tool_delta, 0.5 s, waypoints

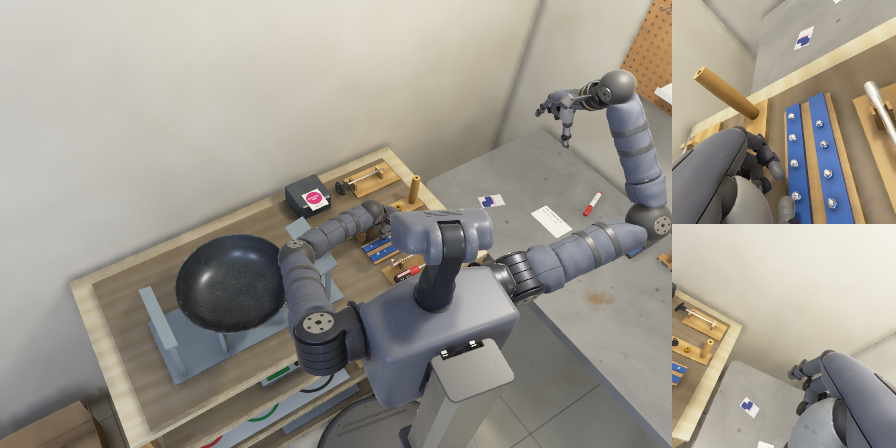R 550 917 1039, 0 100 0, -35 0 94, 72, tips 15 -12 123, 15 106 124, 6 44 74, -10 40 66, -21 39 59. L 201 1433 1100, 0 100 0, -62 0 -78, 9, tips 17 -30 106, 18 -64 108, 6 -44 74, -10 -40 66, -21 -39 59. Base. Camera 1478, 1 78 62, 100 -2 0

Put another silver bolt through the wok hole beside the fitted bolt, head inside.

R500500500500500500499t500500500i500500500m500500500r500500500l500500500 L501500515500500500500t500500500i500500500m500501500r500500500l500500500 B500500500
